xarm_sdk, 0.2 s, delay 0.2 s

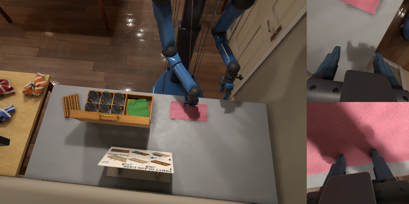R 428 46 834, 0 0 -100, 0 -100 0, 54. L 377 263 963, 38 0 -93, -91 -16 -37, 70. Base. Camera 1024 -166 2255, -39 -4 -92, -9 100 0
right.set_servo_cartesian([427.7, 46.3, 834.1, -179.9, 0.2, -0.3])
right.set_gripper_position(490)
left.set_servo_cartesian([377.3, 263.4, 963.0, -158.1, -3.7, -81.5])
left.set_gripper_position(633)
base.move(0.0, 0.0, 0.0)

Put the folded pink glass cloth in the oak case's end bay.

right.set_servo_cartesian([427.8, 46.2, 831.9, -179.8, 0.3, -0.3])
right.set_gripper_position(463)
left.set_servo_cartesian([377.6, 263.5, 962.8, -158.1, -3.7, -81.5])
base.move(-0.1, -0.1, 0.0)
